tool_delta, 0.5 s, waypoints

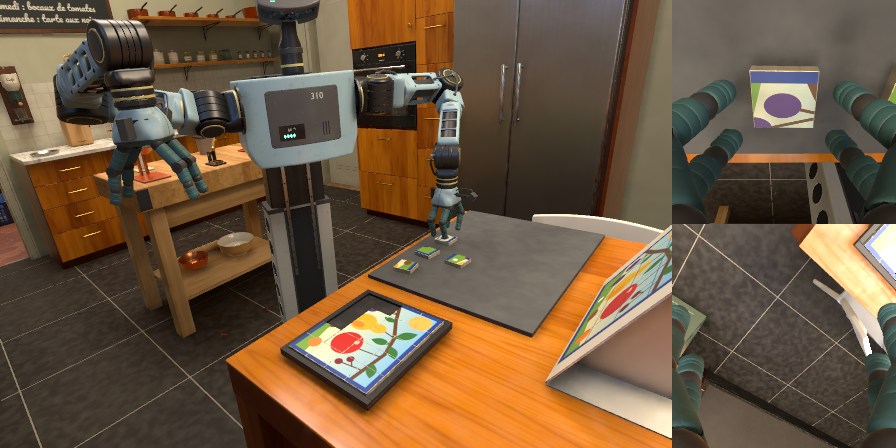R -307 160 626, 0 100 0, 100 0 -7, 112, tips 19 -66 131, 19 66 131, -19 66 131, -19 -66 131. L 290 471 1096, 0 100 0, -70 0 -71, 59, tips 19 38 131, 19 -37 131, -19 -37 131, -19 38 131. Base. Camera 526, -3 36 93, 100 9 0

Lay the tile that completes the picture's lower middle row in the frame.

R500500500500500500500i500500500m500500500r500500500 L500501527500500500488t500493500i500508500m500508500r500492500 B500500500
